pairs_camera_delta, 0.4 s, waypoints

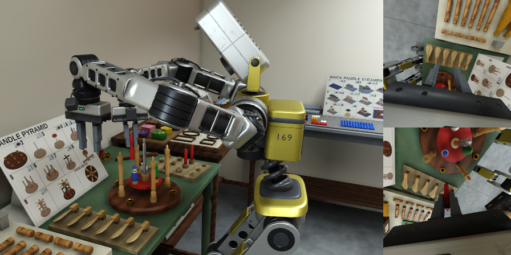R -194 51 1177, 6 99 10, 95 -8 30, 13. L -270 48 968, -2 96 29, -92 -13 36, 36. Base. Camera 642, 2 -96 -29

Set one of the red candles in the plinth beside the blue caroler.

R: position x=-11 y=+99 z=+24 rotation rx=-0.1 ry=+0.0 rz=+0.3 grip=-13 | L: position x=+0 y=+0 z=+0 | base forward=+0 left=+0 turn_left=+0.0
